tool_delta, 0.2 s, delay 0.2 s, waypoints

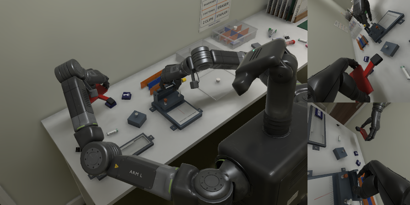R 30 749 875, -6 96 28, -99 -10 11, 15, tips 15 26 125, 15 68 126, 6 43 74, -10 40 66, -21 39 60. L -268 712 823, -24 95 22, -67 0 -74, 86, tips 16 5 125, 24 -96 125, 6 -95 125, -10 -43 56, -22 -41 51. Base. Camera 869, -3 69 73, 100 5 0

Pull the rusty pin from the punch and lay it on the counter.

R535514523505493480499t500500500i499499500m500500500r500500498l500500500 L500500500500501501485t501453497i498526500m500525497r500501500l501502501 B500499500
